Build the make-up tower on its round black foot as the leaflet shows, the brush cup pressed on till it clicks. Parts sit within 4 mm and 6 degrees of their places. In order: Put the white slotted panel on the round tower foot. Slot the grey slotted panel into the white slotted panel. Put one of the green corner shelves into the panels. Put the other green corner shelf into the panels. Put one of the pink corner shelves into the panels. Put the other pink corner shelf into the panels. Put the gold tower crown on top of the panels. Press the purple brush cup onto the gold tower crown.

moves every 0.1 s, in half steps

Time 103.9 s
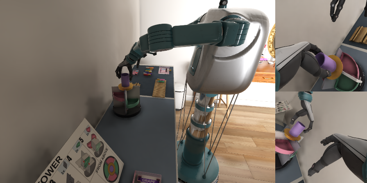C530 R487600526457587475426450455096t515487623i524604625m507606626e582557591 L478603477498600500587501450066t515494625i524413625m506412625e521530400

L501454496t500509500i500491500m501491500
L501456490t500514500i500486500m500486500e502468486
L502462469t500515498i500486499m500485500e507466471
L502470444e515474448
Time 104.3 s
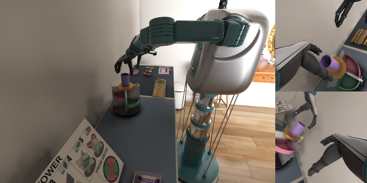C530 R487600526457587475426450455096t515487623i524604625m507606626e582557591 L478595474498600500587501450095t515508624i524398625m506398626e522523396

L502476417
L505486401i500499500
L505492394
L503494396
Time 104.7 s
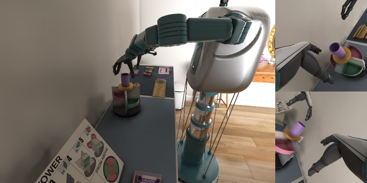C530 R487600526457587475426450455096t515487623i524604625m507606626e582556591 L479591455498600500587502450096t515512623i524395625m507394626e529521378

L503496402
L505498413
L504498436e531494456
L501498458
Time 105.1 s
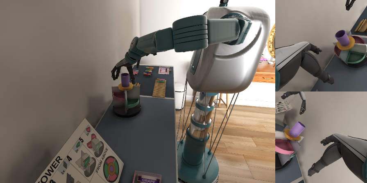C530 R487600526457587475426450455096t515487623i524604625m507606626e582556591 L480590436498600500587502450096t515512623i524396625m507394626e538521364

L499500479
L499500491
hold
hold
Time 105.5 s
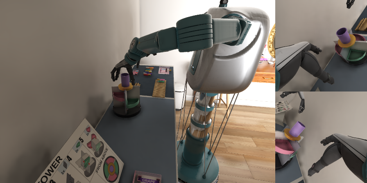C530 R487600526457587475426450455096t515487623i524604625m507606626e582556591 L480590434498600500587501450096t515512623i524396625m507394626e539521362

L500500500
hold
hold
hold
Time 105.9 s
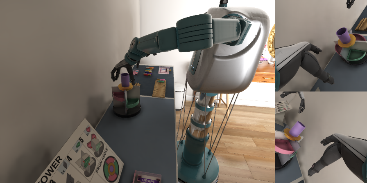C530 R487600526457587475426450455096t515487623i524604625m507606626e582556591 L480590434498600500587501450096t515512623i524396625m507394626e539521362

hold
hold
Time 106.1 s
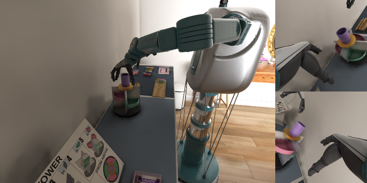C530 R487600526457587475426450455096t515487623i524604625m507606626e582556591 L480590434498600500587501450096t515512623i524396625m507394626e539521362

hold
hold
hold
hold
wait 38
done
